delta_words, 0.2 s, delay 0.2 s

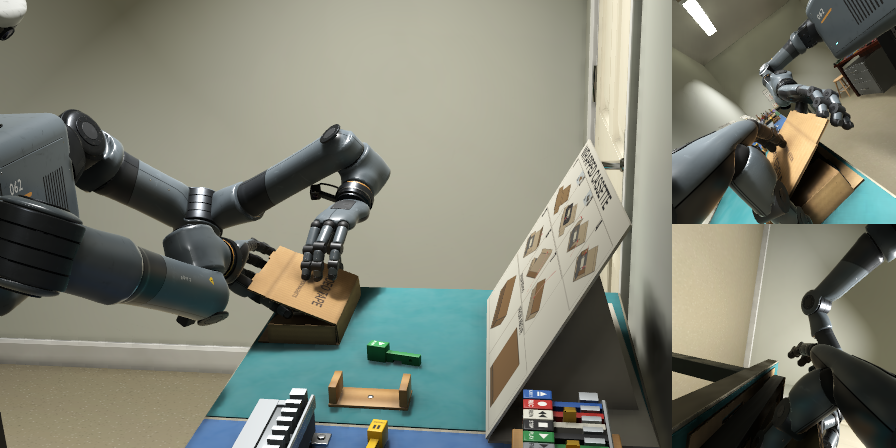R -118 514 1316, 75 58 32, -35 -5 93, 96, tips 27 -29 112, 31 124 112, 6 125 113, -20 125 109. L -46 509 1362, -15 90 -41, 31 43 85, 95, tips 17 9 122, 28 -100 125, 6 -107 125, -18 -106 121. Camera 560, -2 30 95, 100 5 0

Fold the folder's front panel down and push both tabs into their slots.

R left 3 up 1 away 12 tipaway 2 tipleft 1t500501501i500500500m500500501r500500500 L down 2 near 1 tipaway 0 close 3t500498500i499505501m500501500r500501500
